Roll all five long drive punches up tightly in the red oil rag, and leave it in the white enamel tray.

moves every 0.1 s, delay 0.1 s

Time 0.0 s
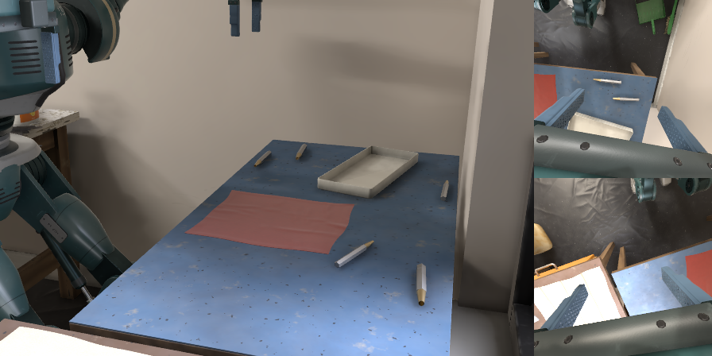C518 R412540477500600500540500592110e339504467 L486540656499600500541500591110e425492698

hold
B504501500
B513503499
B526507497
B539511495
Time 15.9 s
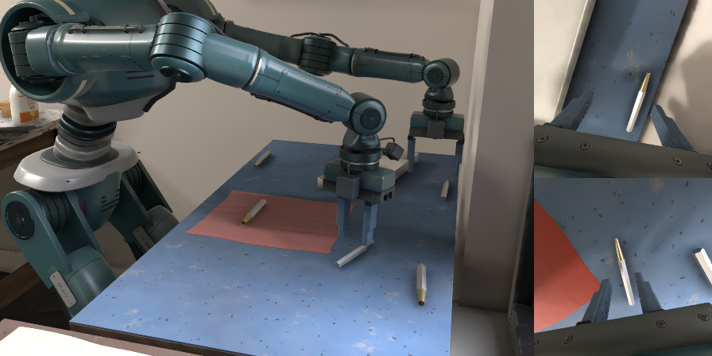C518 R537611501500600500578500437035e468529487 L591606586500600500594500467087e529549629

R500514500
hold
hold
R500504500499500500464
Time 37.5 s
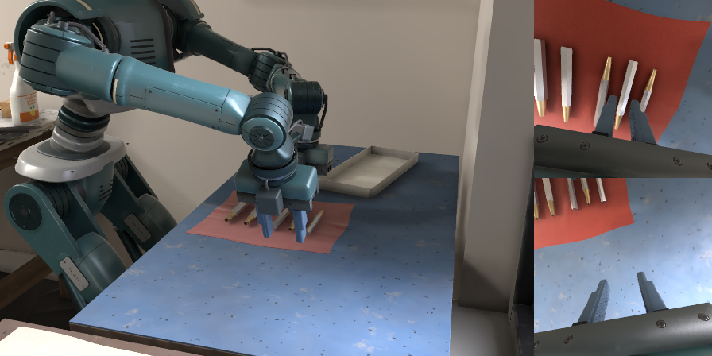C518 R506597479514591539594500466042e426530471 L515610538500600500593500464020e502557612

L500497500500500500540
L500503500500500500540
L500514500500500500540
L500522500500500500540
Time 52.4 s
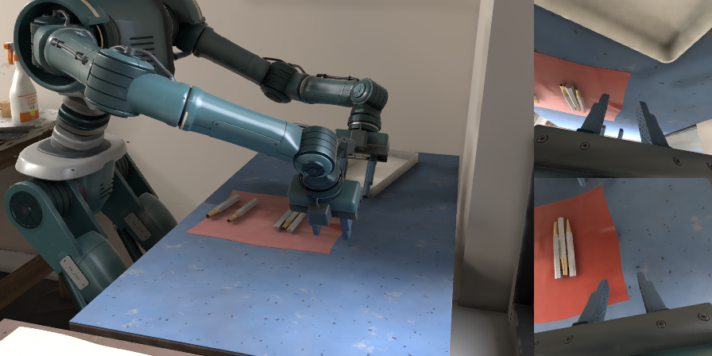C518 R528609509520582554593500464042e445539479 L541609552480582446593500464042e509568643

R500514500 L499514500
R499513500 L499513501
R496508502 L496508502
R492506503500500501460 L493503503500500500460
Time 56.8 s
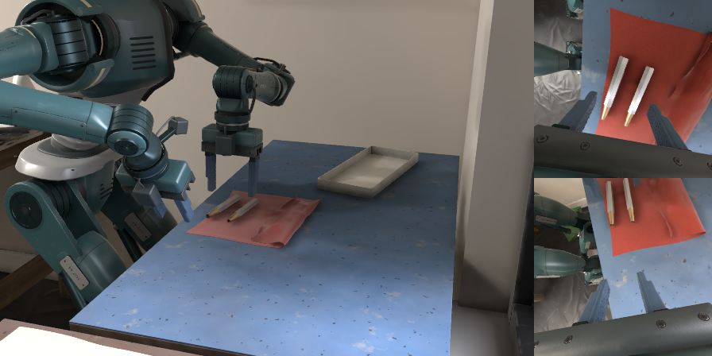C518 R460600507521582553593500464042e376537473 L482608551500600500593500464076e503565622

L501520500500500500460
L500512501500500500460
L500505501500500500460
L500500500500500500460
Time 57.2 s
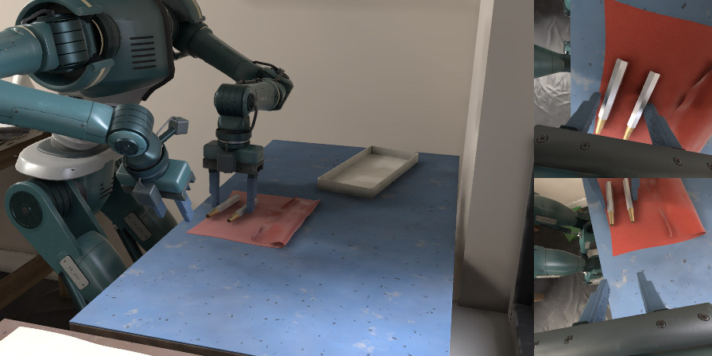C518 R460600507521582553593500464042e376536473 L483615551500600500593500464061e502568623

L500499499500500500460
L500499499500500500460
L500500500500500500462
hold
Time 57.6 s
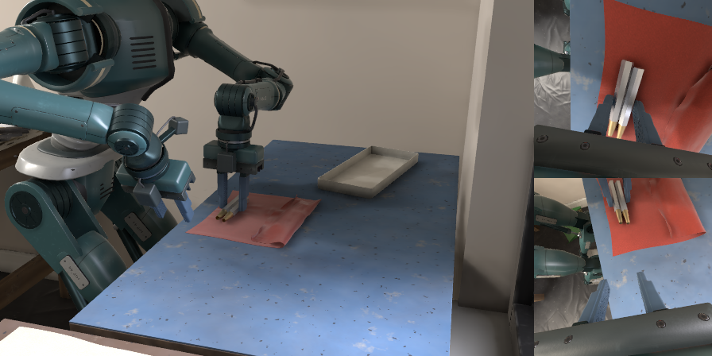C518 R460600507521582553593500464042e376536473 L483614550500600500593500464031e502568623

hold
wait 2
L500490499
L502481499
L510479495
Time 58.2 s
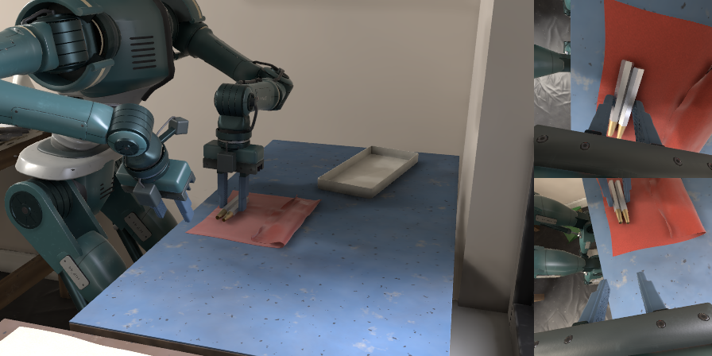C518 R460600507521582553593500464042e376536473 L483613550500600501593500464030e502567623

L521486492
L532492488
L537497485499500500500
L540499484
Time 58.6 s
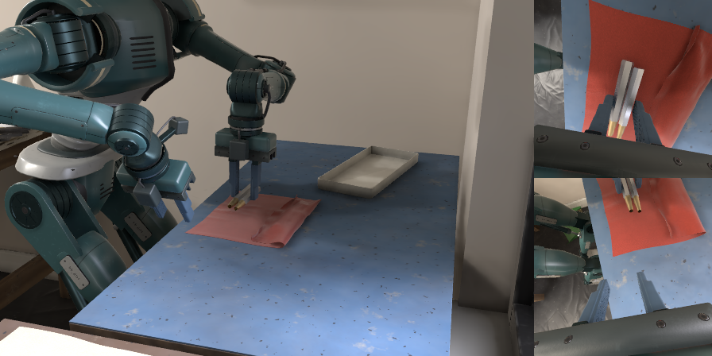C518 R460600507521582553593500464042e376536473 L490607547500600501593501464030e504563621

L540500485
L537501486
L531503488
L520508492
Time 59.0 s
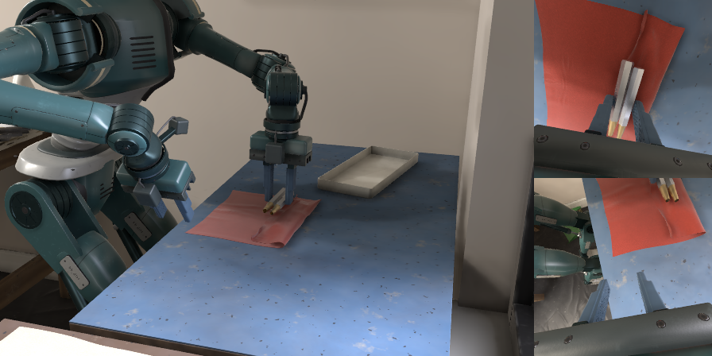C518 R460600507521582553593500464042e376536473 L507607541499600500593501464030e503559617

L508511496
L502510499500500499500
L500505500
hold
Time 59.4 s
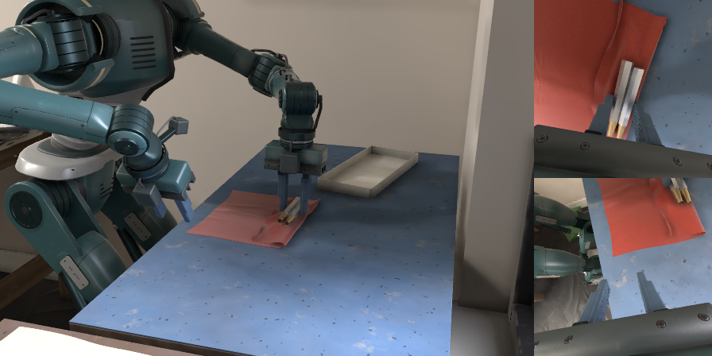C518 R460600507521582553593500464042e376536473 L512611539500600500593500464030e501558614

hold
hold
hold
hold
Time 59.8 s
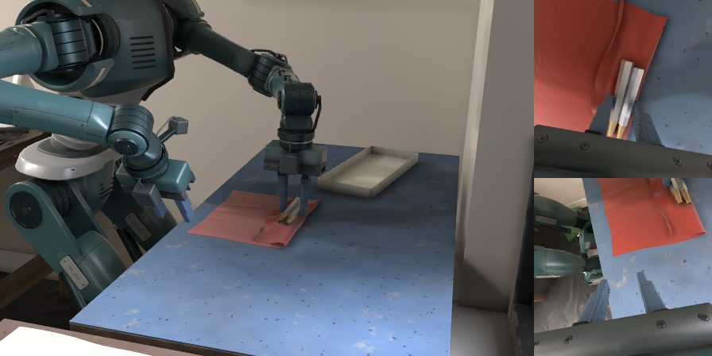C518 R460600507521582553593500464042e376536473 L512611539500600500593500464030e501558614

hold
hold
hold
hold
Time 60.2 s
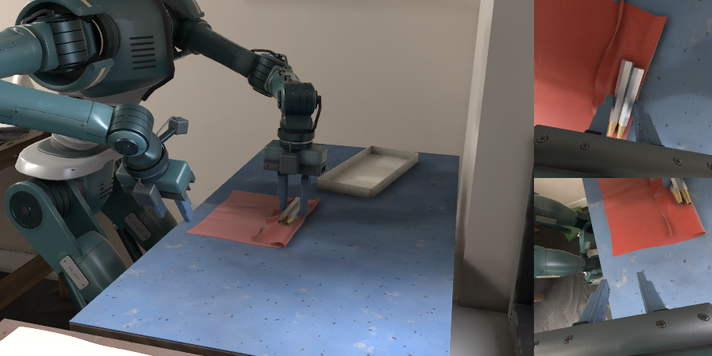C518 R460600507521582553593500464042e376536473 L512611539500600500593500464030e501558614

L500501500500500500510
L500500500500500500509
L500499500
L500498500
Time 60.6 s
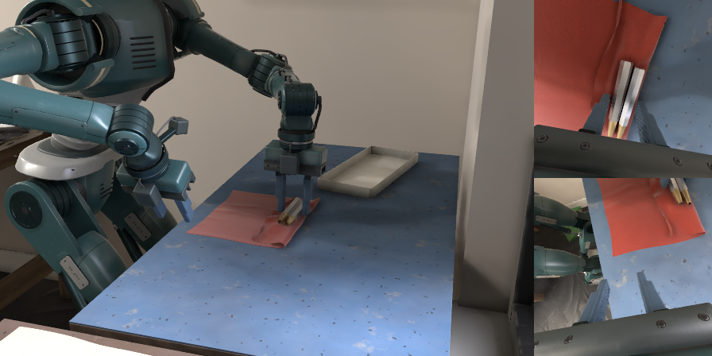C518 R460600507521582553593500464042e376536473 L512611539500600500593500464039e501558614

L500495500
L500492500
L499485501
R500500501 L497480504498500501503
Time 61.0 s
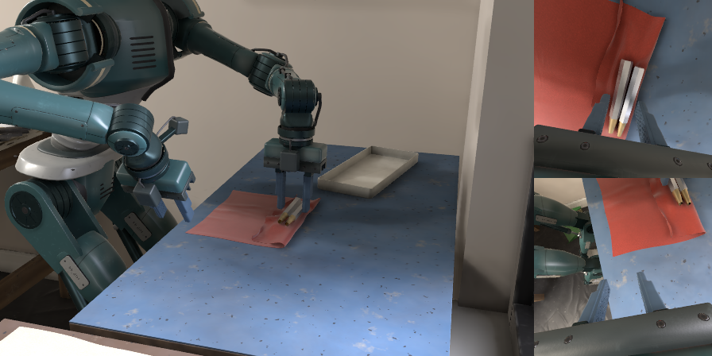C518 R460600507521582553593500464042e376536473 L512609539500600500593500464039e502558614

R502501508 L487484515493500503500e515504528
R503502516 L477493527488500505500
R505503525 L469499537485500506500
R506504532 L464500542482500507500
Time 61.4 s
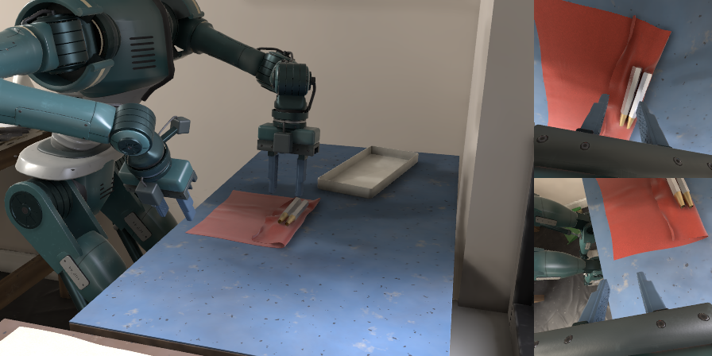C518 R461601510521582553593500464042e377536472 L507603545497600491593500464042e507560625

R508505536 L459501546480500508500
R508505538 L457501549479500509500
R507504536 L458501548479500509500
R505503527 L465501540482500508500
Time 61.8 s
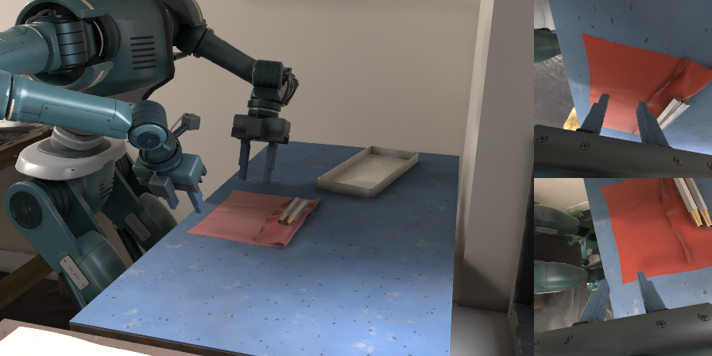C518 R464603524520582553593500464042e385535470 L491604563487592463593499464042e506573656

R504502518 L474501529488500506500
R502501508501500500500 L487500513494500503500
hold
hold
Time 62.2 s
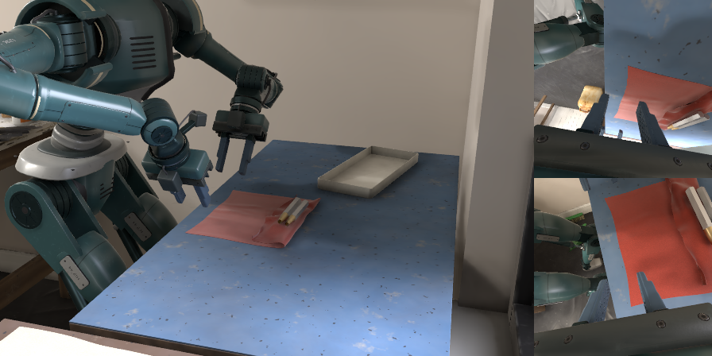C518 R465604533520582553593500464042e392535468 L480604576480582446593500465042e498579678

hold
hold
R503509499 L501510500
R504518498 L501519500
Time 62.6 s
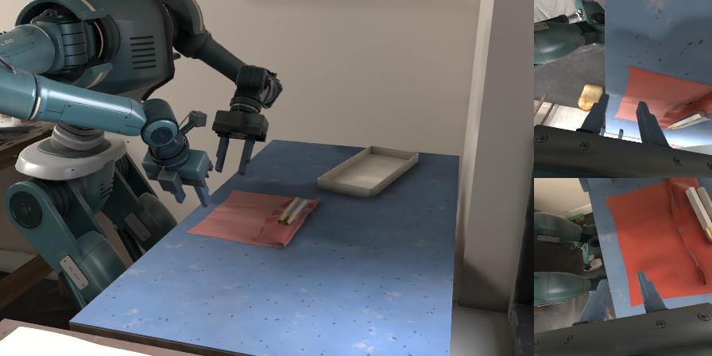C518 R465604533520582554593500464042e392535468 L480604575480582446593500464042e498579678

R504520498 L501521501
R502517499 L501516500
R500515499 L500514500
R500513499 L500513500
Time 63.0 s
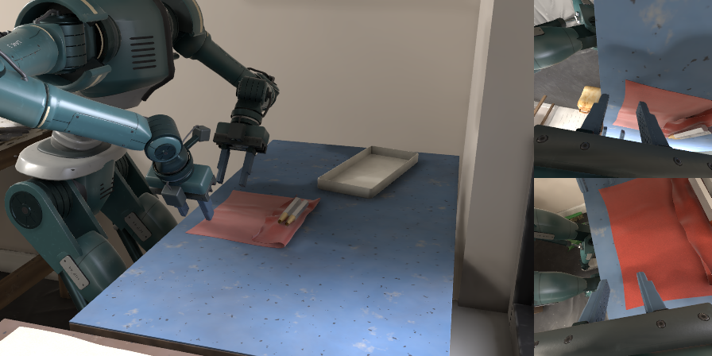C518 R467611532520582554593500464042e396536468 L480611575479582446593500464042e496581679

R504507498 L504508499
R507502498499500500460 L507502497500500500460
R509501497499500500460 L509501496500500500460
R509501496500500500462 L510501496500500500461
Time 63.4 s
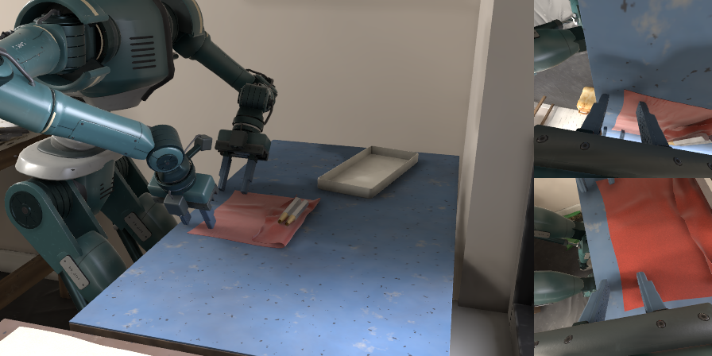C518 R468614532520582554593500464038e399537468 L481615575479582446593500464039e495582679

R509501496e509498499 L509501497
R508501497e508497499 L508500497
R505501498e506499500 L505500498
Re504499500
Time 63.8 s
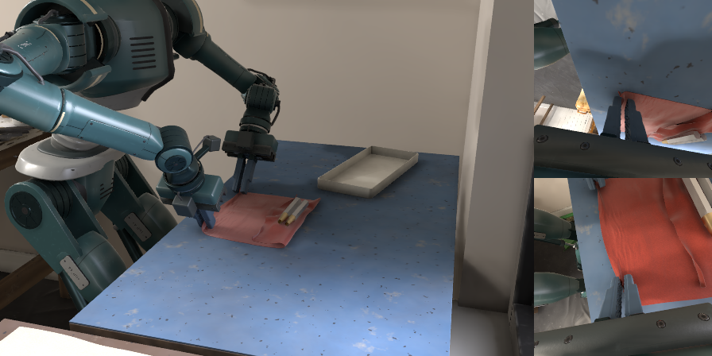C518 R472614530521582554593500464002e402536467 L485615574479582446593500464003e496581678

hold
hold
R505490497 L505489498
R511480495 L512478495
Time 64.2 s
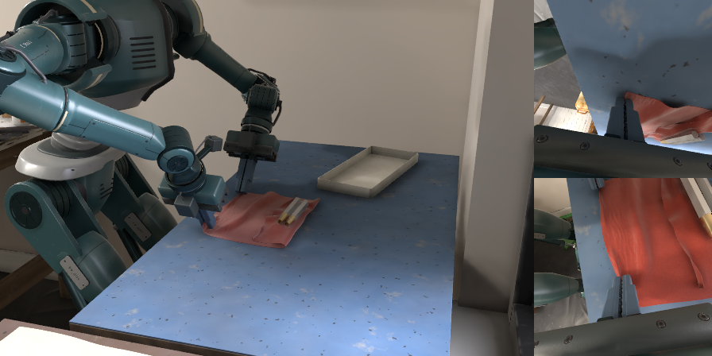C518 R473614530520582554593500464002e403536467 L486615573479582446593500464002e496581678

R518476493 L520475492
R524478491 L526479490
R530481488 L533481487
R534484486 L536484486
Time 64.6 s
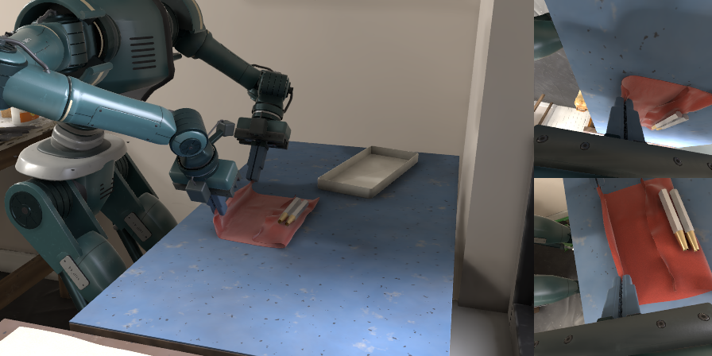C518 R479605527520582554593500464002e405534467 L493606570479582446593500464002e501577674

R535486486 L538486486
R536488486 L538488485
R536493486 L538493485500499499500
R534499486e528498505 L537499486
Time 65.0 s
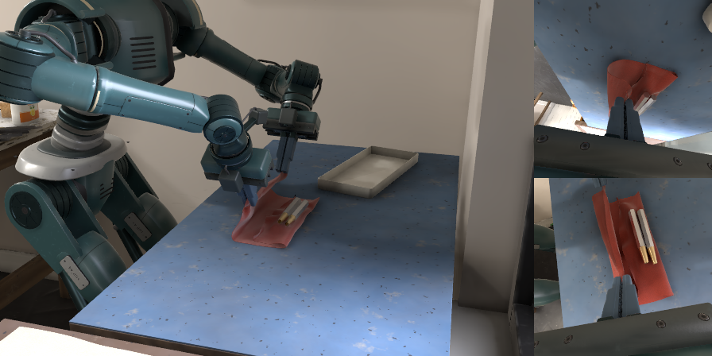C518 R494599522520582554593500465002e415532468 L509600564479582447593501464002e506573666

R533505486e528500506 L536505487
R532510487e528503507 L535509487
R526514489 L529513489
R519516492 L522516491
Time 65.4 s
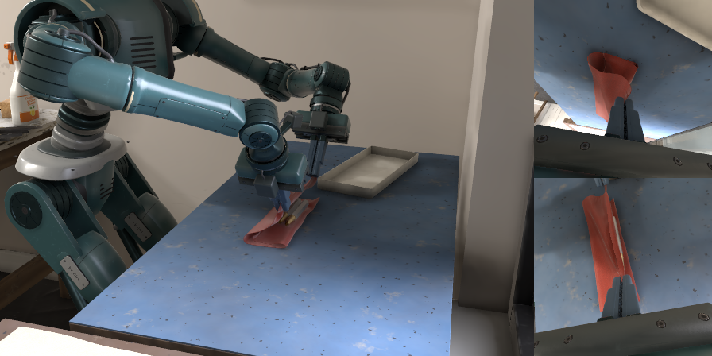C518 R508600517520582554594500465002e427533471 L524601559479582447593500464002e508570658

R515518494 L517519493
R512520495499500500500 L514521495
R510521496 L512521496
R508519497499500500516 L510519496500500500516
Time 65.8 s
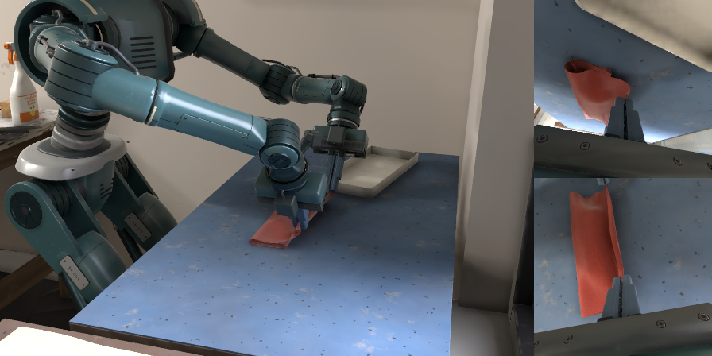C518 R515608514520582554594500465002e434537473 L532608555479582446593500464002e508571652

R505512498 L506512497
L502505499
hold
R500496500500500500540 L500498500500499499540
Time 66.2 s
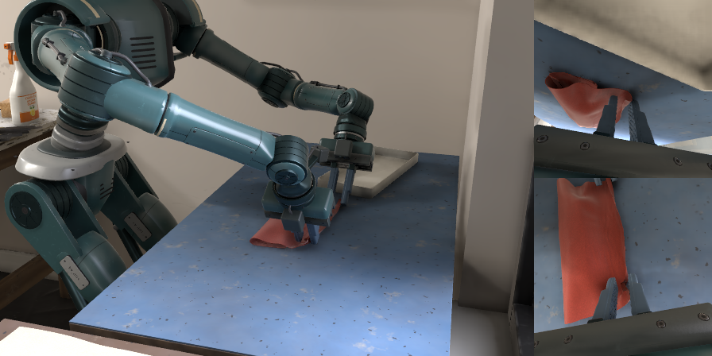C518 R518613513520582554594500465018e437539475 L534613554479582446593500464018e507572649

R501482499500501500540 L501485500500499500540
R500468500498501501540 L501473500501500500540
R491473503490500504540 L496472502505500498540e509483501
R480487506481499507540e500468501 L490479505509500496540e509482501
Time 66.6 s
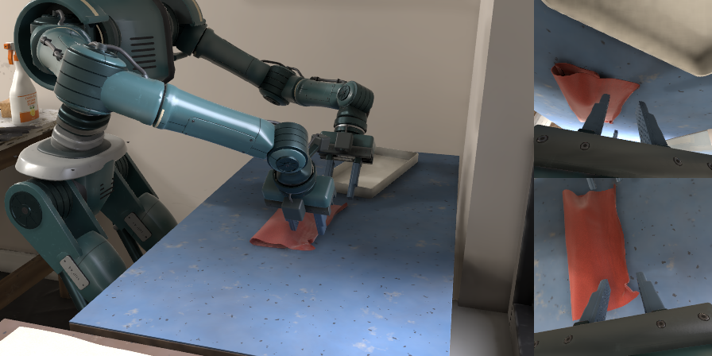C518 R518606513520583553593500464044e436536474 L535608554479582447593500464044e508570649

R473499508476499510540 L482491509515501495540
R473503507477500510540 L476500511519501493540
R483503504485500506535 L474504511520501493535
R493501501494500502500 L478503511518500494500
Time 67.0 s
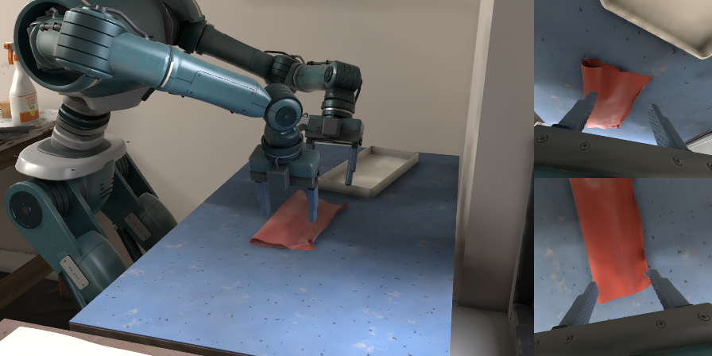C518 R508604516509596525594500465080e438524475 L528603558486592464593500464080e511563648

L487502507511500496500
R500501500
hold
hold
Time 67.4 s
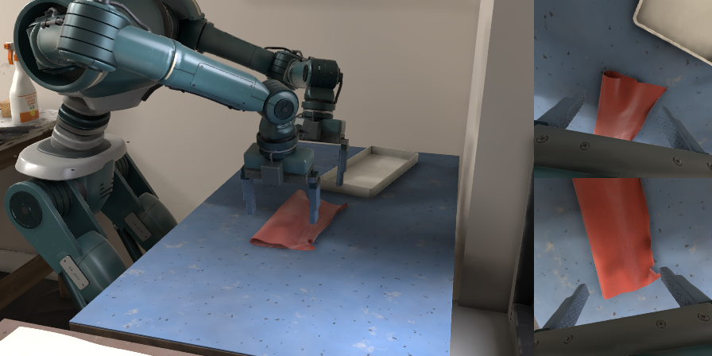C518 R506604516508598519593500464106e438522476 L522604561493598480593500464106e512561645

R503508499500500500504 L504509498500500500504
R505517498 L507517497
R504521498 L506521498
R501519499 L502519499
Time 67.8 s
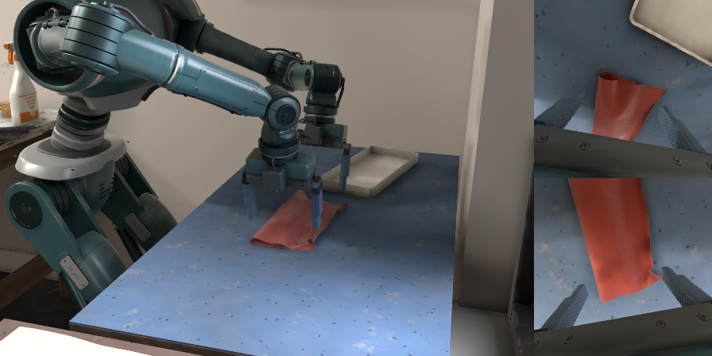C518 R507607516508598520594500465110e440524477 L524607560493598480593500464110e511562645

R500517500 L500518500
R500515500 L500516500500500500500
R500509500 L500510500
hold
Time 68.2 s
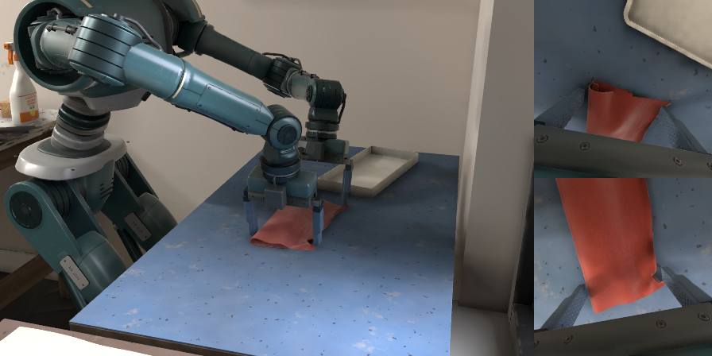C518 R508615515507598520593500465110e442528477 L524615560493598481593500464110e510565644

hold
R498502500500500500486 L499502501500500501486
R497502500500500500472 L497502502500500501471
R496502501 L496502502
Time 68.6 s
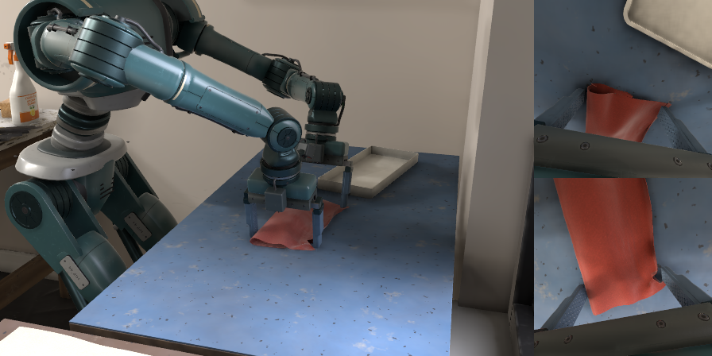C518 R508615515508598520593500465107e442528477 L524615560493598480593499464106e510565644

R497502501500500500490 L495502502501500501470
R497502501500500500490 L495502502
R496502501500500500490 L496502503501500501490
R497502501500500500490 L496502502501500501490
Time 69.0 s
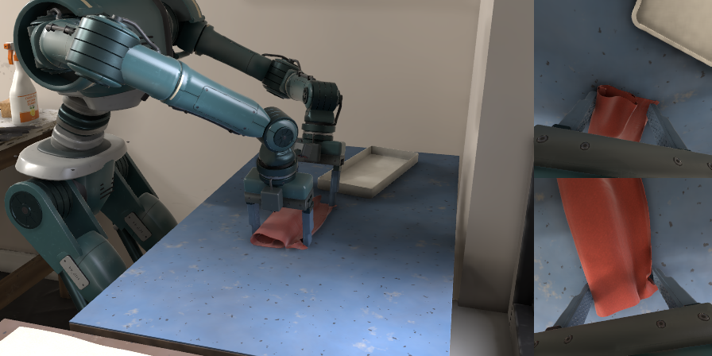C518 R506615516508598519593500464087e441528477 L522615560493598480593499464070e510566645

R498502501500500500490 L496502502500500501490
R497502501500500500490 L496502502500500501490
R496502501500500500490 L496502503501500501490
R497502501500500500490 L495502502501500501490
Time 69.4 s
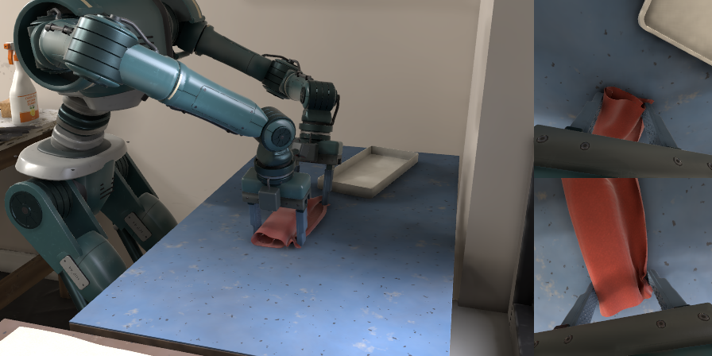C518 R505615516507598519593500464068e440528476 L521615561493598480593499464058e510566646

R497502502500500500490 L495502501501500501490
R498502502500500500490 L497502501500500501490
R499502501500500500490 L498502501500500500490
R500502500500500500490 L499503501500500500490
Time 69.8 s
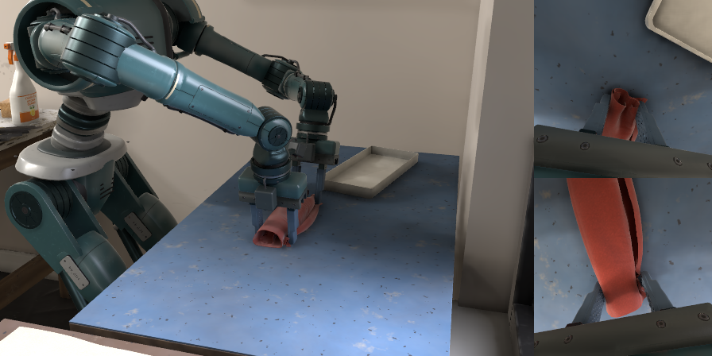C518 R504615517507598519593500464050e440527476 L520615561493598480593500464038e510566647

R501502500500500500490 L500502500501500501490
R501502500500500500490 L500502500501500501490
R500502500501500500490 L500502500500500501490
R500502500501500500490 L499502501500500501491
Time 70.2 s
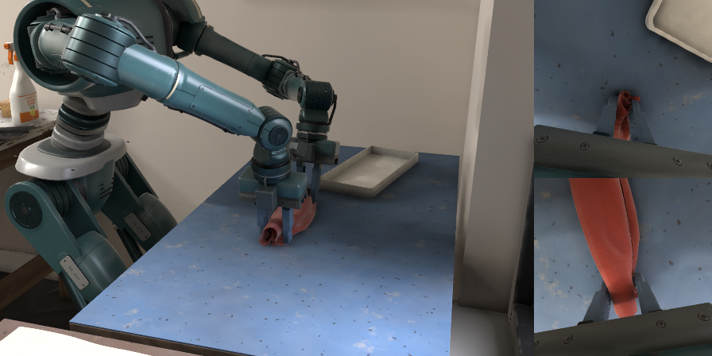C518 R504615517507598519593500464032e440527476 L520615561493598480593500464018e510566647

R500502500500500500490 L499503501501500500494
R499502501500500500490e501496501 L500503501501500500495
R499502500500500500491e501496501 L500503501
R501502500500500500493e502500501
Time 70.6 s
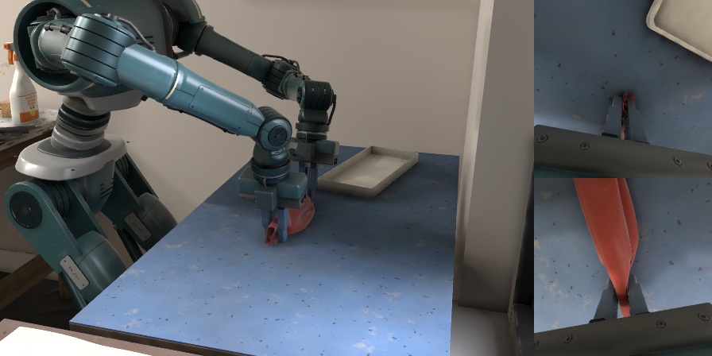C518 R504615517508598519593500464013e440527476 L520615561493598480593499464006e510567647

R501502500500500500495
R501502500
hold
R500500499 L500501502
R500498498 L501499503
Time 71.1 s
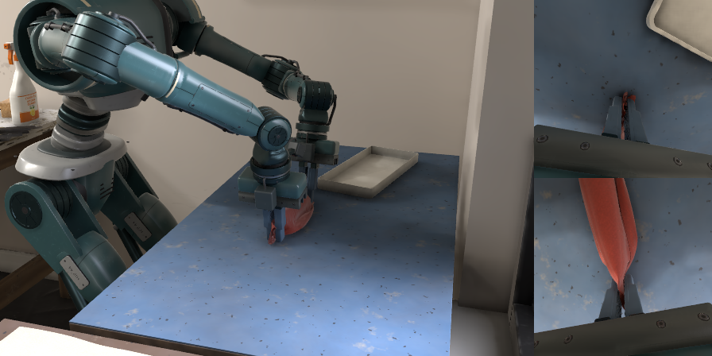C518 R504615517507598519593500465006e440527476 L520615561493598480593500464006e510567647

R500497497 L502498504
R499496497 L502497504
hold
hold
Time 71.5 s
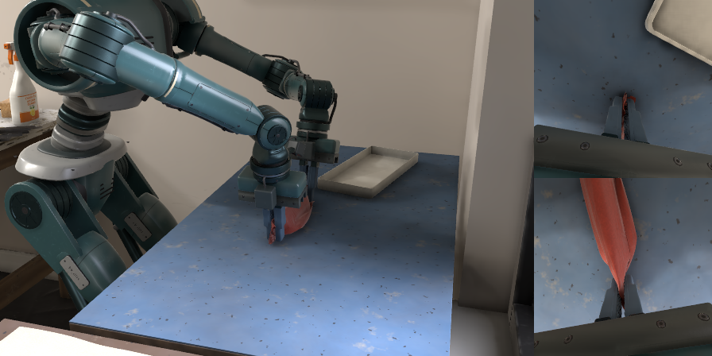C518 R503614516507598520594500465006e439526476 L520614562492598480593500464006e510566647

R500499499
hold
hold
R499495499 L502495502
R498490500 L503490501
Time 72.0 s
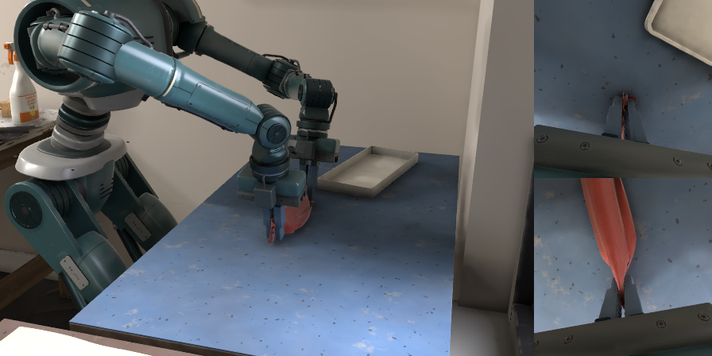C518 R503614516508598520594500465006e439526476 L520614562492598480593500464006e510566647

R498487500 L503487501
R499488499 L502487501
R500492498
L501495502
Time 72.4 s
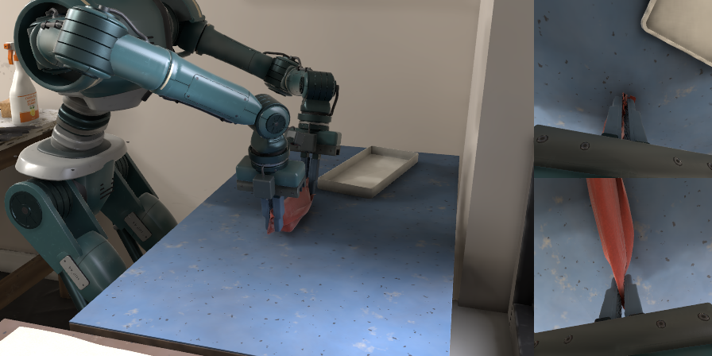C518 R503609516508598520594500465006e437524475 L520610562492598481593500464006e511564647

hold
hold
hold
R499497499 L501496501
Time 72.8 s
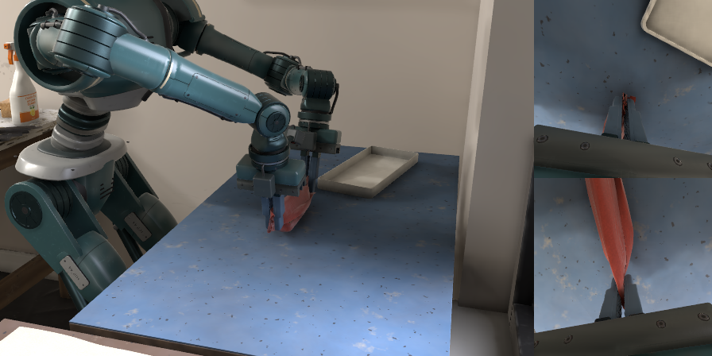C518 R503609516508598520594500465006e437524475 L520609562492598481593500464006e511564647

R500485499 L502485501
R501472500 L502472502e506485502
R504468504500501500500 L505467507
R508472511500501500500 L511471514500501499500
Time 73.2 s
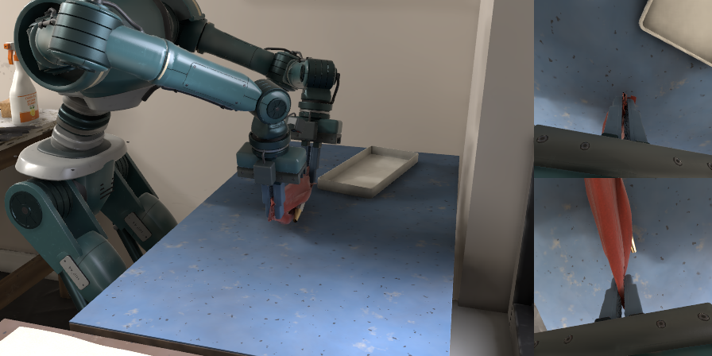C518 R503602517508598520593500465006e436522475 L520602562493598481593500464006e512561647

R517481524500502499500 L521481525500502498500
R524490535500503498500e530490518 L529490535500502498500
R528496541500503497500 L533496542500502497500
R530498543500503496500 L535497544500503497500
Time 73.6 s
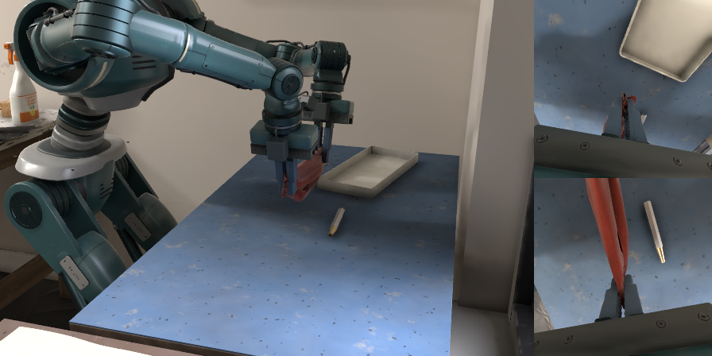C518 R510596528510598520592499462006e442518479 L529596573494598481592498462006e514557654

R529499544500504497500 L535498543501503497500
R529498544500504497500 L535499543501502497500
R530498544500504497500 L536499544501502496500
R530498544500503497500e531498535 L535499544501503496500
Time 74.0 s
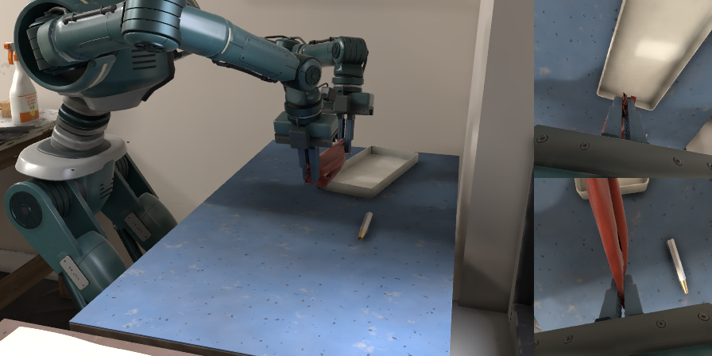C518 R522596546515597519590495457006e457517490 L543596591497598481591495458006e513556667

R530498544500503497500 L535498544501503496500e497490524
R530498544500503496500 L535498544500503497500
R529498544501504496500 L535498543501502497500
R530499544501504497500 L535499544501502497500
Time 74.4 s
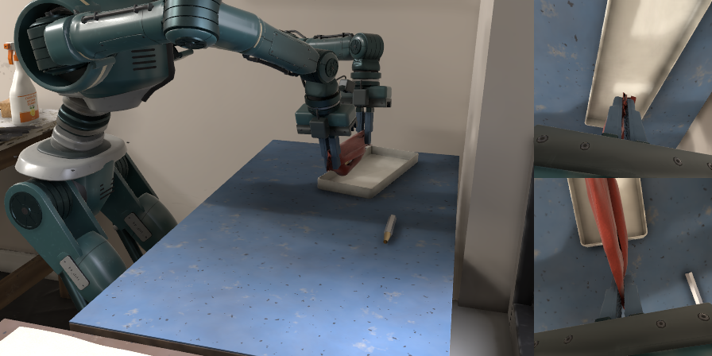C518 R535596565519596519588491453006e469518505 L557596609500598482588492454006e511553677

R530498543500504497500 L535498544501503496500
R529498543500503497500 L535498543501503496500
R526498540500503497500 L532499540501502496500
R522499533501503497500 L527499533501501497500
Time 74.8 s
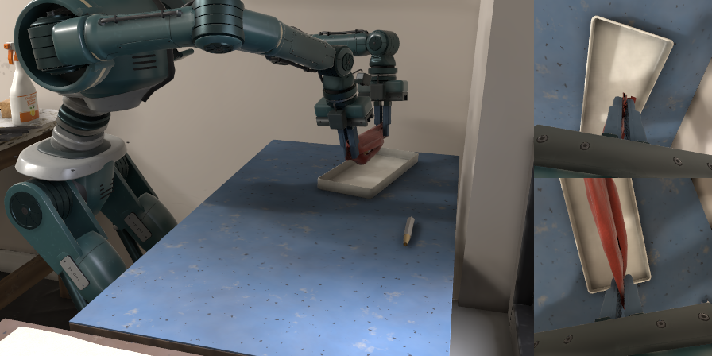C518 R546595584523595519585489449006e478522523 L571596626503598482586489450006e510551682

R513498519 L516498520501501498500
R505498506 L506498508
hold
L501499501
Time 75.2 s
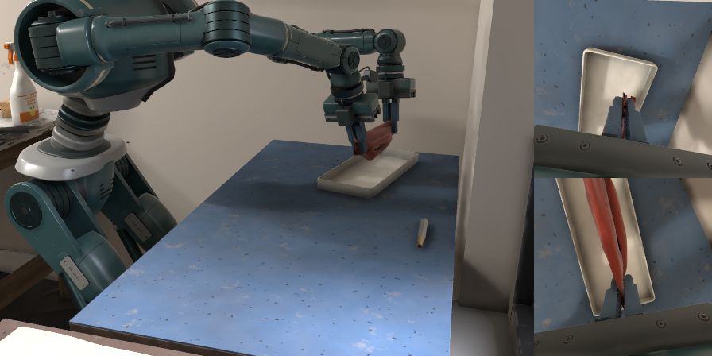C518 R551595591526595519584488447006e481525533 L576596633504598483585488449006e510550682

hold
hold
hold
hold
